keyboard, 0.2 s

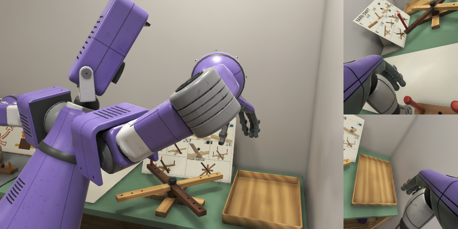R 182 318 935, 0 100 0, 76 0 65, 96, tips 15 -12 123, 21 106 124, 4 106 125, -13 107 122. L -487 555 1471, 1 100 -1, -97 0 -24, 38, tips 15 -20 124, 24 -73 125, 6 -74 126, -10 -40 66. Base. Camera 699, 0 26 97, 100 0 0

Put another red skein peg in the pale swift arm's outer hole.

L> a1 f1
